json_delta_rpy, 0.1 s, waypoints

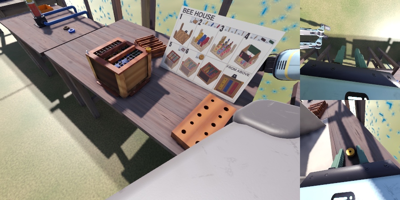R 528 -728 15, 86 15 -49, 16 -99 -1, 38. L 469 385 315, 0 -1 -100, 97 22 0, 30. Base. Head -29 52. Camera 189 -36 479, 55 -30 -78, -48 -88 0

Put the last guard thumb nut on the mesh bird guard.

{"right": {"position": {"x": -0.2, "y": 0.7, "z": -0.1}, "rotation": {"roll": -0.4, "pitch": 0.4, "yaw": 0.5}, "grip": 0.17}, "left": {"position": {"x": 0.4, "y": -0.7, "z": 0.0}}, "base": {"forward": -0.1, "left": -0.2, "turn_left": 0.1}, "head": {"pan": 0.7, "tilt": 0.0}}
